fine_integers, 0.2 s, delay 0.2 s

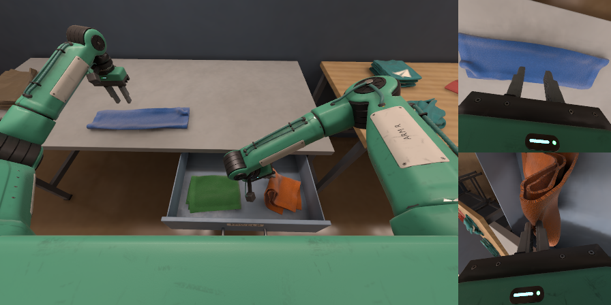R 443 -162 793, 21 -68 -71, 1 72 -69, 6. L 691 420 958, 0 0 -100, 0 100 0, 34. Base. Head 0 54. Camera 129 2 1389, 58 0 -81, 0 -100 0
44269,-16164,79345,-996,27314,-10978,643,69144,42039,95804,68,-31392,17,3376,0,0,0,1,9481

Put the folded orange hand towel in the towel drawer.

44071,-13418,77533,-1153,27114,-11446,402,69137,42034,95811,67,-31391,14,3376,10,8,0,5,9481
